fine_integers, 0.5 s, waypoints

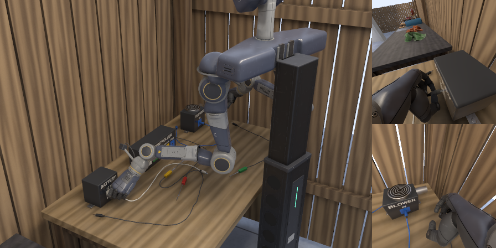R 501 -333 132, 23 41 -88, 87 -50 -1, 12, tips 17 28 107, 17 66 108, 6 44 74, -10 40 66, -21 39 60. L 367 491 32, 43 14 -89, 30 -95 0, 1, tips 17 -35 106, 19 -56 108, 6 -45 63, -11 -43 56, -22 -42 51. Base. Camera -851 1250 1048, 65 -62 -44, -70 -72 -1
50091,-33299,13213,-24516,-14134,-6066,1202,1722,2790,10663,1746,6608,10817,639,4375,7410,-981,3997,6582,-2107,3936,5966,36722,49101,3158,-29540,-4471,-7014,57,1732,-3470,10572,1917,-5586,10802,639,-4469,6326,-1050,-4287,5619,-2197,-4171,5122,0,0,0

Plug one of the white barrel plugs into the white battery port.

50087,-33291,13222,-24513,-14129,-6065,1247,1719,2799,10662,1712,6658,10813,637,4394,7363,-988,4010,6559,-2166,3949,5924,37637,49219,3332,-29633,-4734,-6466,34,2128,-5831,9070,2456,-3283,9096,640,-4463,6287,-1044,-4351,5580,-2135,-4103,5144,20,3,-2
